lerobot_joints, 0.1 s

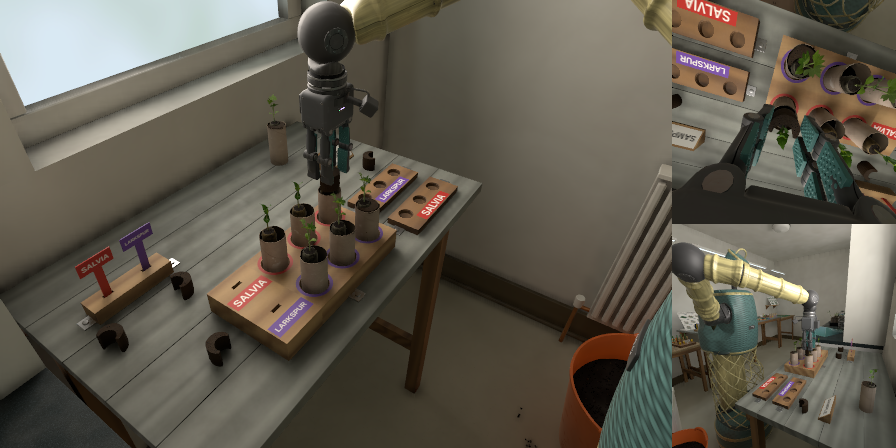R joints 120 36 60 106 111 74 57, 721 -121 1008, 0 0 -100, -5 100 0, 37. Torso joints 612. Camera 258 434 1451, 49 -61 -62, -78 -62 0
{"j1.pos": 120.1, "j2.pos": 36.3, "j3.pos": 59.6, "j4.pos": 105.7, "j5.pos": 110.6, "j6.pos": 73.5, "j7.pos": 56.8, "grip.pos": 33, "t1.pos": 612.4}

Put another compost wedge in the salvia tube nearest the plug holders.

{"j1.pos": 119.8, "j2.pos": 36.3, "j3.pos": 59.7, "j4.pos": 105.6, "j5.pos": 110.4, "j6.pos": 73.4, "j7.pos": 55.8, "grip.pos": 31, "t1.pos": 612.3}
